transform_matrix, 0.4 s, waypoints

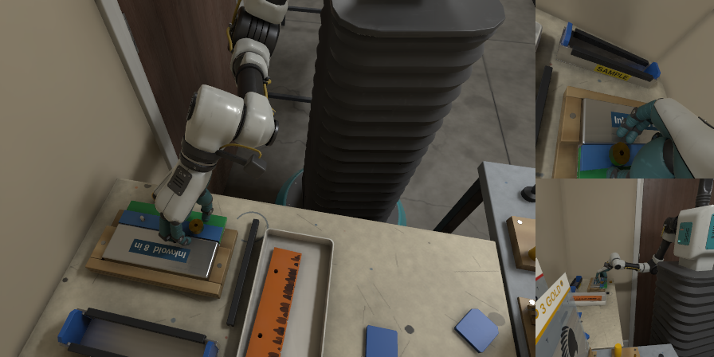R 432 -413 55, 0 0 -100, 77 -64 0, 38, tips 15 20 125, 24 73 126, 6 73 126, -10 40 65, -22 39 58. Base. Camera 707 -260 610, -57 -3 -82, -3 100 -2
matrix: 0.639 0.769 0.003 0.432 0.769 -0.639 0.003 -0.413 0.004 0.001 -1.000 0.055; gripper: 0.038; thumb: 0.015 0.020 0.125; index: 0.024 0.073 0.126; middle: 0.006 0.073 0.126; ring: -0.010 0.040 0.065; little: -0.022 0.039 0.058
base: 0.000 0.000 0.000

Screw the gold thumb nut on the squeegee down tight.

matrix: 0.603 0.797 0.002 0.456 0.797 -0.603 0.001 -0.414 0.002 0.001 -1.000 0.054; gripper: 0.029; thumb: 0.015 0.021 0.125; index: 0.024 0.074 0.126; ring: -0.010 0.040 0.066; little: -0.021 0.040 0.059
